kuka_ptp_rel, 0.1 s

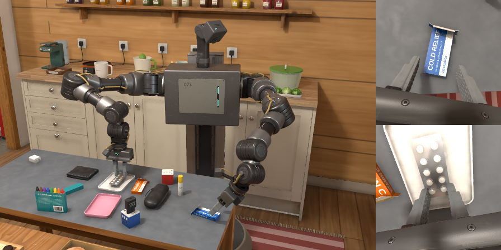R joints 106 49 -122 129 -69 -5 -6, 401 -350 30, 0 0 -100, -13 -99 0, 29. L joints 91 13 -118 52 -49 51 31, 632 84 47, -21 -53 -82, -93 38 0, 60. Torso joints 651. Base. Camera 1830 126 810, -93 -12 -35, -13 99 1

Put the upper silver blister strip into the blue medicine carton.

R: PTP_REL {A1 2.75, A2 -0.16, A3 1.38, A4 0.75, A5 -1.48, A6 3.35, A7 1.08}
R: GRIP(26.5)
